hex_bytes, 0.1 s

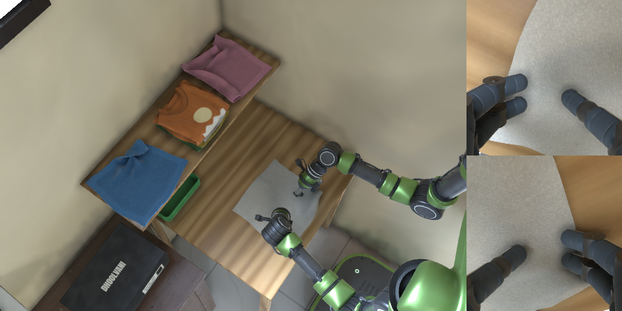R 208 1675 669, -1 100 0, 82 0 57, 30, tips 0 -25 146, 12 23 147, -12 23 146. L 96 1675 511, 0 100 0, 27 0 96, 30, tips 0 24 146, 12 -23 147, -12 -23 146. Base. Camera 2493, -4 90 44, 100 4 0

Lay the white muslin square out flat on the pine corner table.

78680E7FC800800800C2B80080080080080080080080080079C7B9800800800800C19800800800800800800800800800800800800
